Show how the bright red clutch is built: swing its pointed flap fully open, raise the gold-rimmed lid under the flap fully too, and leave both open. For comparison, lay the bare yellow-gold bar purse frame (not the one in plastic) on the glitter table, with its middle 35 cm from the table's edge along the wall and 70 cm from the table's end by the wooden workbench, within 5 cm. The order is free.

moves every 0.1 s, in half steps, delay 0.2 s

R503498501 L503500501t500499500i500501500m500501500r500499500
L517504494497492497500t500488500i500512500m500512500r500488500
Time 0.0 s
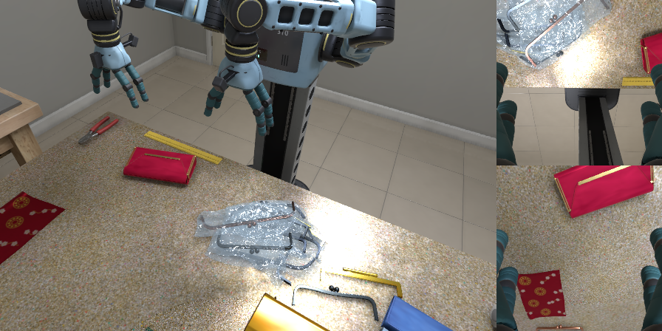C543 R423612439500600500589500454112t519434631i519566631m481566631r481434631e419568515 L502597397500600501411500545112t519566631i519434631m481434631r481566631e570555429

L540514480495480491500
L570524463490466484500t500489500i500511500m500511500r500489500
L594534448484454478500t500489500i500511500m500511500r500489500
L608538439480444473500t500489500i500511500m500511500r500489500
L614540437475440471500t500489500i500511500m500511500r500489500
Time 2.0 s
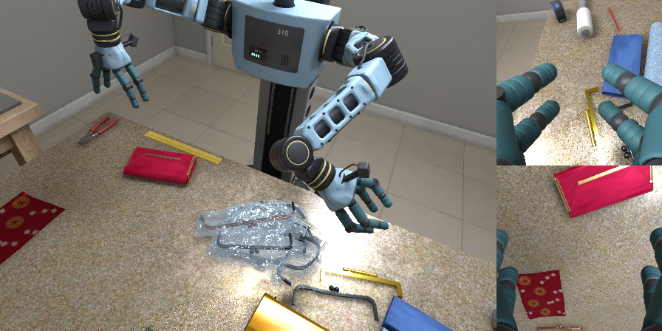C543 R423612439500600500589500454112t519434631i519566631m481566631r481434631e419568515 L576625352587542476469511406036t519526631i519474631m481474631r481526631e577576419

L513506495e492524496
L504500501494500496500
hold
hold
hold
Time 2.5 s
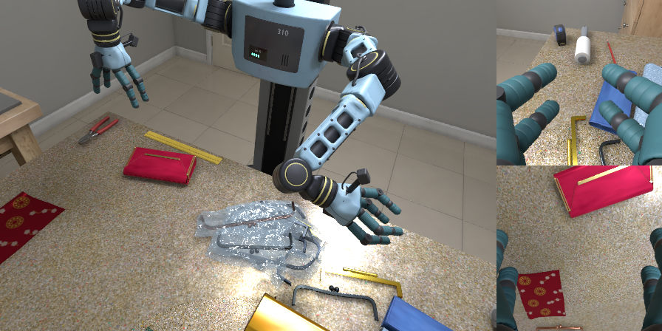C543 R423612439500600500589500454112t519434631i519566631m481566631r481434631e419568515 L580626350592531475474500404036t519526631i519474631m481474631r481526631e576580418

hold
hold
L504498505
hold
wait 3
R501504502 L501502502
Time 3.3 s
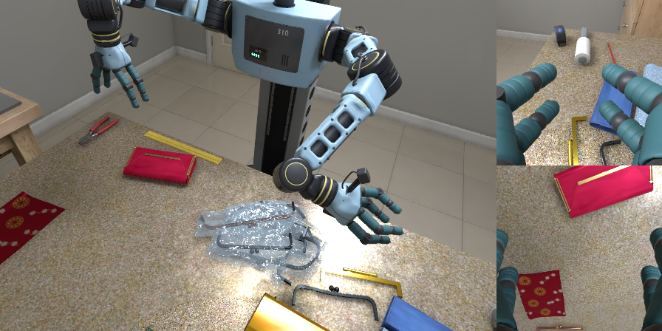C543 R423612439500600500589500454112t519434631i519566631m481566631r481434631e419568515 L580626351592531475474500404036t519526631i519474631m481474631r481526631e577580418

R501512504e501514496 L501512502e496520499
R501526504e501528497 L501526502e496534499
R501540502e501542496 L501540504e496546499
R501552502e501550496 L501552504e494554500
R501560502e499554496 L501560502e493560498
R501554502e499550498 L503554501e494556500
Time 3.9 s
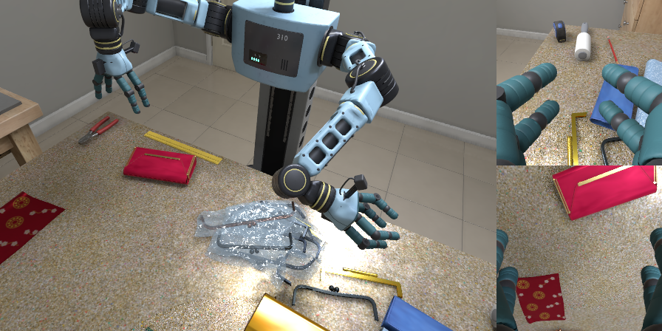C543 R423619439500600500589500454112t519434631i519566631m481566631r481434631e419575515 L580633351592531475474500404036t519526631i519474631m481474631r481526631e577587418

R501546502e501546496 L503546501e494550500
R501540504e503544497 L501540504e496546499
R503546503e501550496 L501546504e496552499
R503546501e501550496 L501546504e496552499
R501544502e502548495 L501544502e496550499
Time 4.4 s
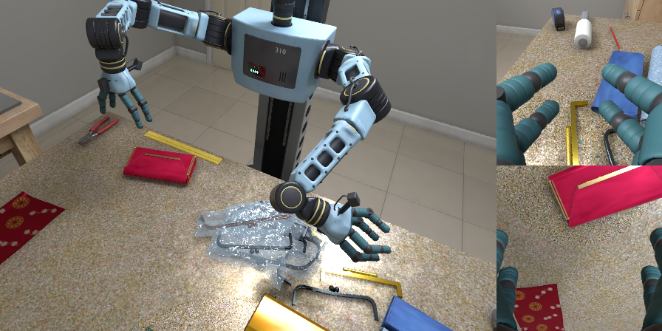C543 R423630439500600500589500454112t519434631i519566631m481566631r481434631e418586515 L580644351592531475473500404036t519526631i519474631m481474631r481526631e577598418

R501546502e503548497 L501546502e494552500
R501550502e501552497 L501550502e496556499
R501548502e501550496 L501546504e496554499
R501546502e501548496 L503544501e496550499
R501542502e503546497 L503542501e496548499
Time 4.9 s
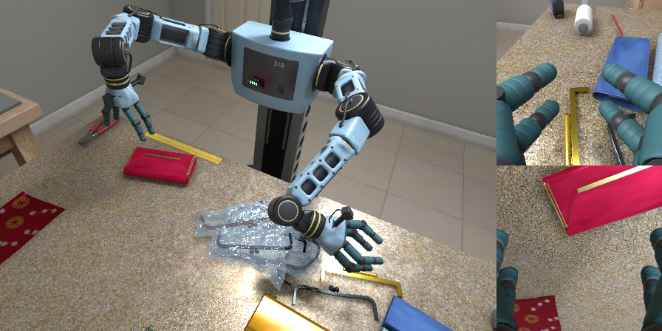C543 R423641439500600500589500454112t519434631i519566631m481566631r481434631e418597515 L580655351592531475474500404036t519526631i519474631m481474631r481526631e577609418

R501544502e503548497 L501544502e496552499
R501542502e502548495 L501542504e496550501
R503534501e502542495 L501534504e498542501
R503518501e502526495 Le498528501
L501506502
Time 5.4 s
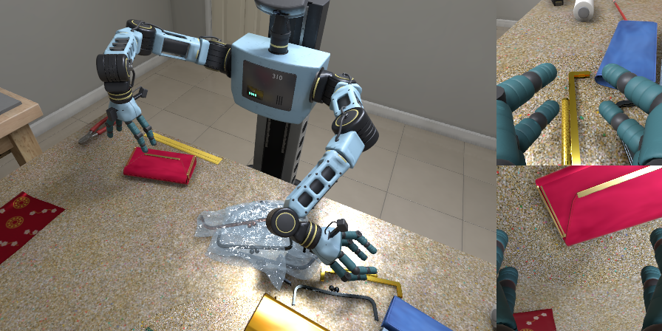C543 R423651439500600500589500454112t519434631i519566631m481566631r481434631e419607515 L580665351592531475473500404036t519526631i519474631m481474631r481526631e577619418

hold
hold
hold
L503504503
L506508504
L506510506
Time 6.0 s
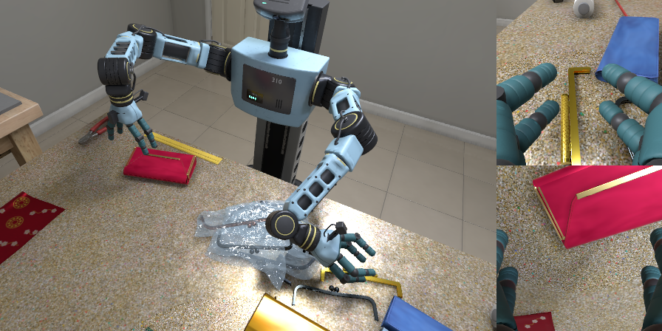C543 R423652439500600500589500454112t519434631i519566631m481566631r481434631e419608515 L580666351592531475474500404036t519526631i519474631m481474631r481526631e577620418

L507510508
L507510508
L508510506
L508512506498500501500
L506512506
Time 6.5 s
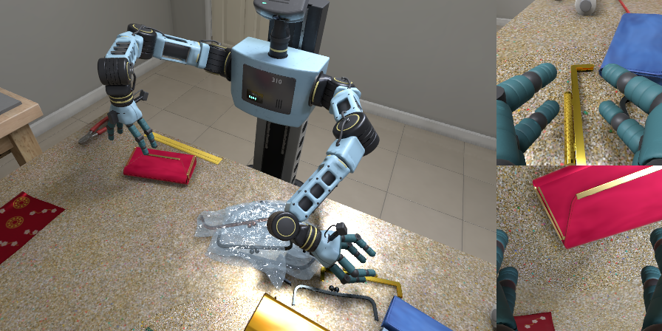C543 R423652439500600500589500454112t519434631i519566631m481566631r481434631e419608515 L581669352592531475473500404036t519526631i519474631m481474631r481526631e578621418

L506512506
L506510506
L506510506
L506512504
L504512505
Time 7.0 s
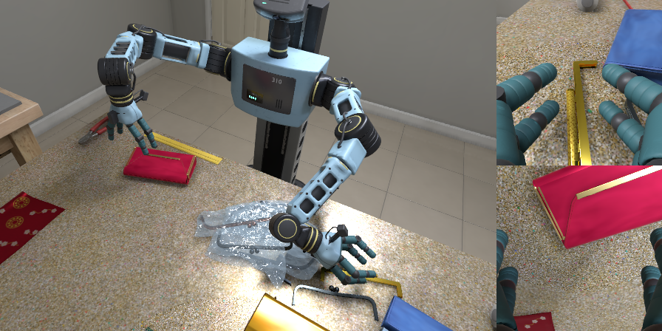C543 R423652439500600500589500454112t519434631i519566631m481566631r481434631e419608515 L582671352592531474473499404036t519526631i519474631m481474631r481526631e580622418

L503512503
L501512504
L501514502
L501514502
L503512501
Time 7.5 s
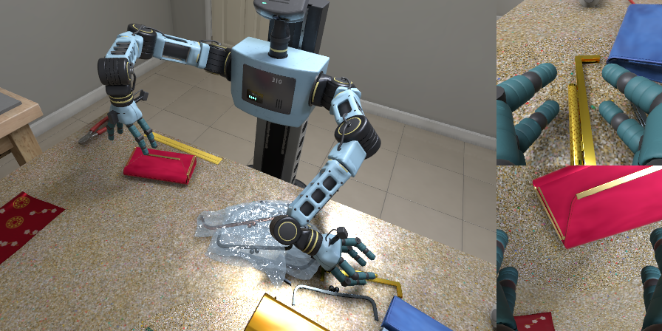C543 R423652439500600500589500454112t519434631i519566631m481566631r481434631e419608515 L583674353592531475474499404036t519526631i519474631m481474631r481526631e580623417

L501512502
L501512502
L501512502
L501498502
hold
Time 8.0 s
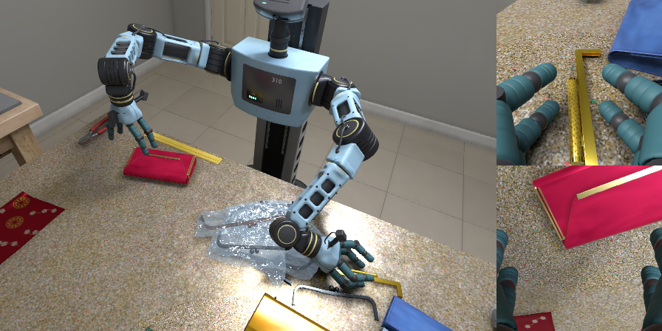C543 R423652440500600500589500454112t519434631i519566631m481566631r481434631e419608515 L583676353592531475474499404036t519526631i519474631m481475631r481526631e579625417

Lm500499500
hold
hold
hold
L501502502
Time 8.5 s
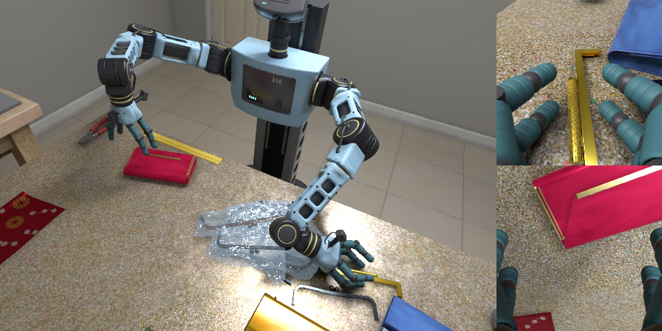C543 R423652439500600500589500454112t519434631i519566631m481566631r481434631e419608515 L583676353592531475473500404036t519526631i519474631m481474631r481526631e579625417

L501506502
hold
hold
L501506502500500500500
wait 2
Lt500495500i500505500m500505500r500494500
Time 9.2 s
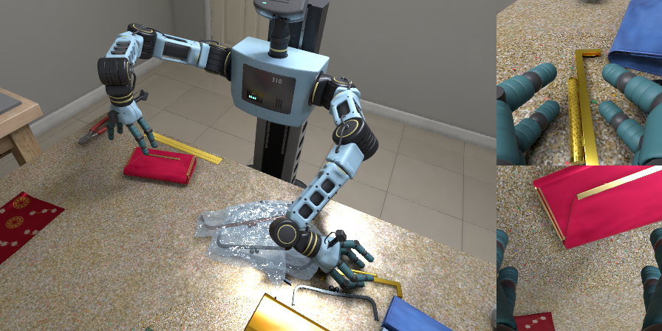C543 R423652439500600500589500454112t519434631i519566631m481566631r481434631e419608515 L583676353592530475473500404036t519526631i519474631m481474631r481526631e579625417

hold
Lt500495500i500505500
Lt500495500i500505500m500506500r500494500
Lt500495500i500505500r500494500
Lt500495500i500505500r500493500
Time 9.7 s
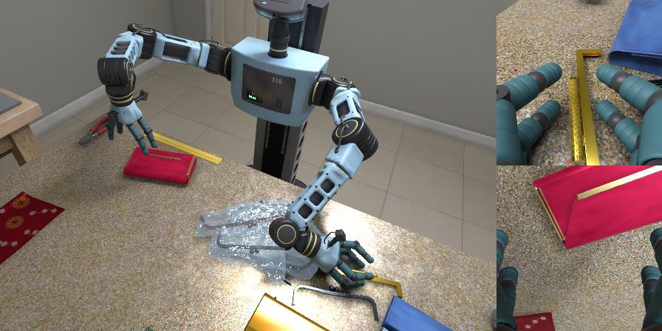C543 R423652439500600500589500454112t519434631i519566631m481566631r481434631e419608515 L583676353592530475474500404025t519520631i519479631m481475632r481523632e579625417

Lt500495500i500505500m500507499r500493499
Lt500495500i500505500m500508499r500492499
Lt500495500i500505500r500492499
Lt500495500i500505500r500493499
Lt500495500i500505500m500508499r500493499
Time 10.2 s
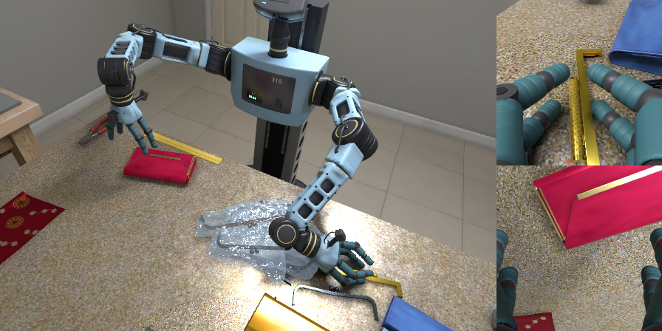C543 R423652440500600500589500454112t519434631i519566631m481566631r481434631e419608515 L583676353592530475474500404010t519513631i519486631m481476632r481517632e579625417

Lt500495500i500505500r500493499
Lt500495500i500505500m500508499
Lt500496500i500505500m500509499r500494500
Li500504500r500499500
Lt500497498i500505498m500509497r500495498
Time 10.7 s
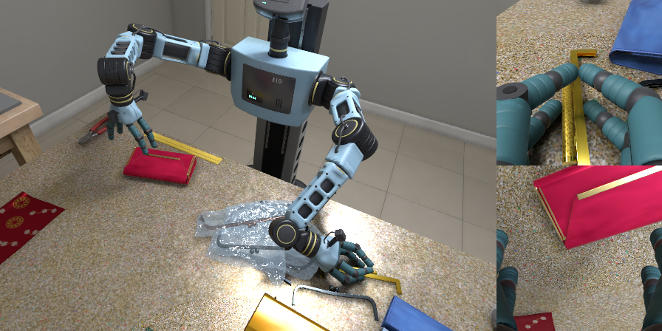C543 R423652440500600500589500454112t519434631i519566631m481566631r481434631e419608515 L583676353592530475474500404000t519506632i519492632m481477633r481511632e579625417

L504502499t500496498i500506497m500510497r500494497
L504498499t500495498i500507497m500511497r500492497
L502490499
L503480501m500510497
L501470502
L501462504t500496498i500506497
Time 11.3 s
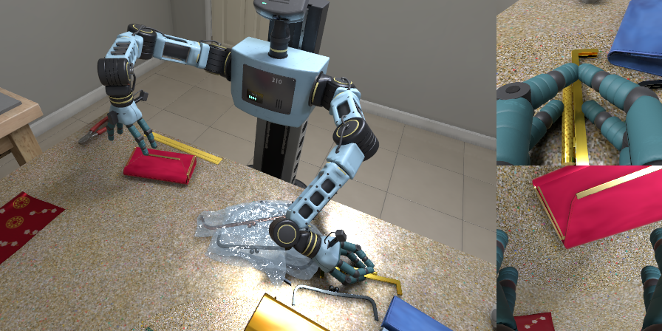C543 R423652439500600500589500454112t519434631i519566631m481566631r481434631e419608515 L583675353592531475473500404000t519505631i519493632m481479632r481510632e579624417

L501468502
L503480501t500497498r500493497
Li500505497
hold
Li500505498
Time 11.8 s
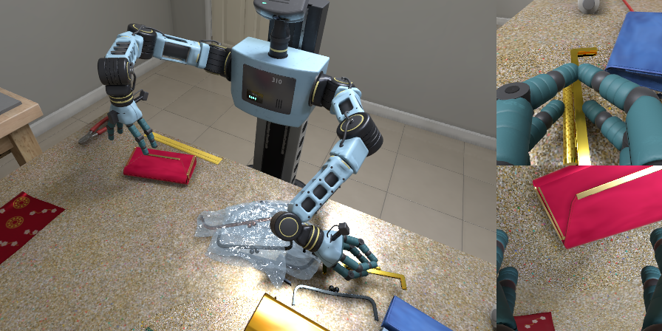C543 R423652439500600500589500454112t519434631i519566631m481566631r481434631e419608515 L583670353592531475473500404000t519505631i519493631m481479632r481511632e581621418

Lt500497499
Li500505498
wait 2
L497470503500502500500t500498499
L491442503500504500500
L486422503500506500500i500504498
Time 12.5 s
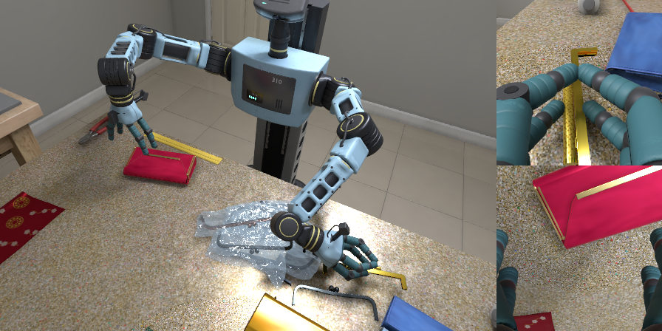C543 R423652439500600500589500454112t519434631i519566631m481566631r481434631e419608515 L583669353592531474473500404000t519505631i519493631m481479632r481511632e581620418

L479420505499508498500
L462428511499514498500
L440442517500522500500
L418458525500530500500
L402470530500534500500
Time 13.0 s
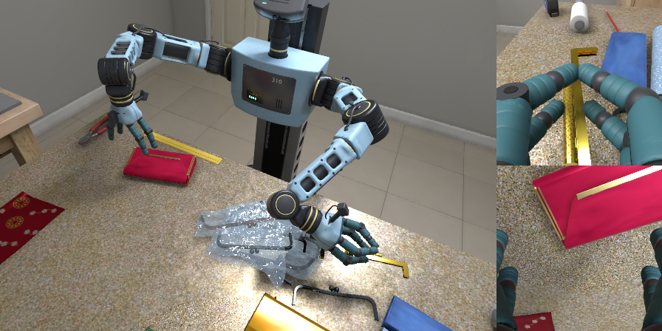C543 R423652439500600500589500454112t519434631i519566631m481566631r481434631e419608515 L576653354589531466464500407000t519506631i519493631m481479632r481511632e582611420

L393484533500540500500
L387492535500542500500
L385498534500544500500
L383498530500544500500
L383500524500544500500
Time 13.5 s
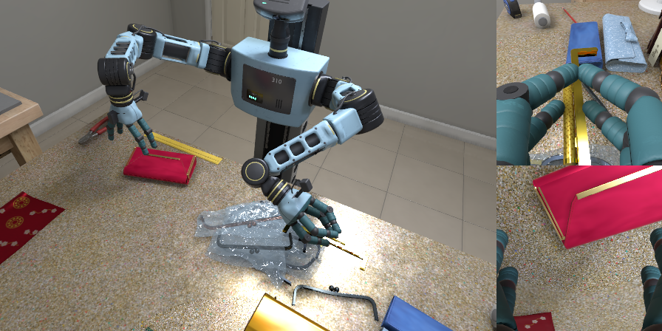C543 R423652439500600500589500454112t519434631i519566631m481566631r481434631e419608515 L551649360574530440438500422000t519506631i519493631m481479632r481511632e576605423

L384502515500544500500
L387502506500546500500
L390502494500546500500
L393504485501546502500
L396506475501546502500
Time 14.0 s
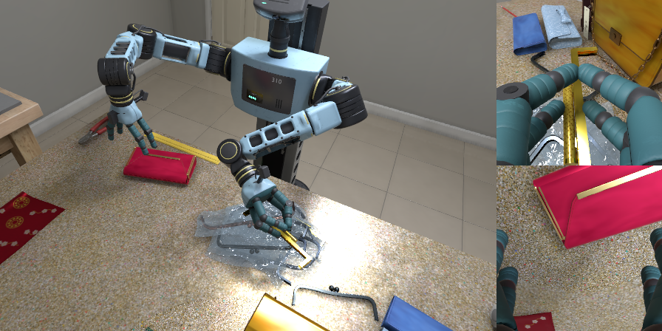C543 R423652439500600500589500454112t519434631i519566631m481566631r481434631e419608515 L524649363550530419415500448000t519506631i519493631m481479632r481511632e566605425

L397506466501546502500
L399506459500548500500
L399510455500548500500
L401516454500546500500t500499498i500503498
L406526455500542500500
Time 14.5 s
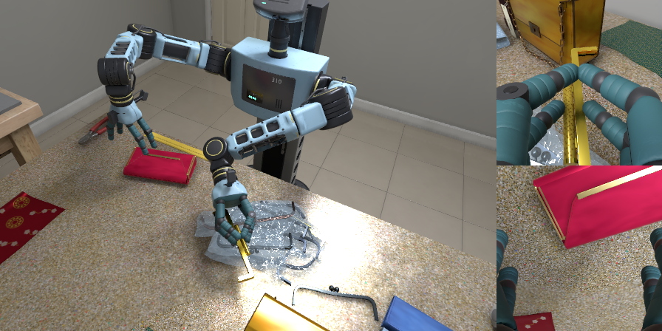C543 R423652439500600500589500454112t519434631i519566631m481566631r481434631e419608515 L500651355520531407402501479000t519506631i519493631m481479632r481511632e559608426

L415536458501538502500t500499499
L432552464501532502500
L450564473498524501500t500498500i500503499
L467570480498516501500
L478566485
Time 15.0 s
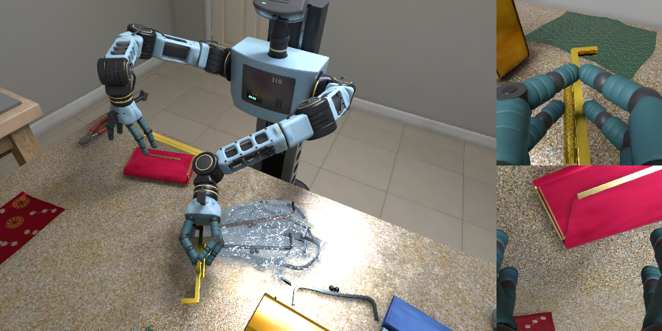C543 R423652439500600500589500454112t519434631i519566631m481566631r481434631e419608515 L481660346496531405400501505000t519506630i519493630m481479632r481511632e551618426

L487560488501506502500
L494552494
L499542498t500498499
L503530501
L504520501
